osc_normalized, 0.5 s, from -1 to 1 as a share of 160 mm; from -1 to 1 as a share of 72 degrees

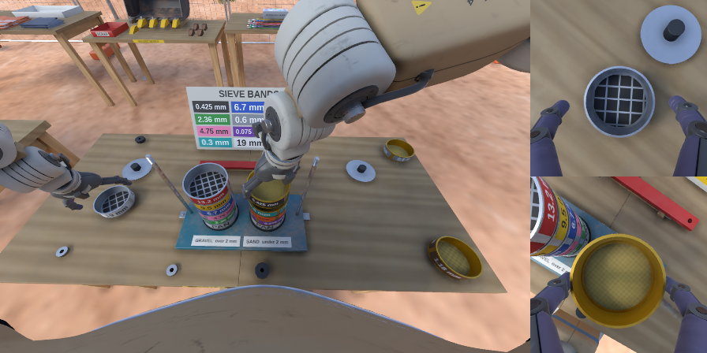R 336 -2 191, 24 13 -96, 50 -86 1, 101, tips 0 -60 146, 0 58 147. L 370 507 73, 31 26 -91, 64 -77 0, 120, tips 0 69 146, 0 -68 147. Base. Camera 97 4 545, 60 1 -80, 2 -100 0

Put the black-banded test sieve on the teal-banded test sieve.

[-0.001, -0.002, -0.112, 0.000, 0.000, 0.000, -0.37, 0.000, 0.000, 0.000, 0.000, 0.000, 0.000, 0.011, -0.001, -0.244, 0.000, 0.000, 0.000, -0.91, 0.000, 0.000, 0.000, 0.000, 0.000, 0.000, 0.000, 0.000, 0.000]
